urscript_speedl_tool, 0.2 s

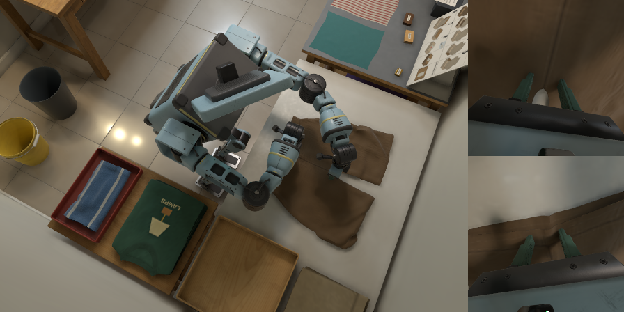R 189 1528 629, 1 100 0, 46 0 89, 50. L 381 1528 531, 1 100 -1, 46 0 89, 49. Base. Camera 1543, -4 93 37, 100 4 0

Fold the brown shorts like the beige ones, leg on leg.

speedl(in_tool([-0.001, 0.002, 0.000, 0.03, -0.01, 0.01]), a=5) # right
rq_move(154) # right
speedl(in_tool([0.003, 0.000, 0.005, 0.00, 0.00, 0.00]), a=5) # left
rq_move(155) # left
set_base([0.000, 0.000, 0.00])
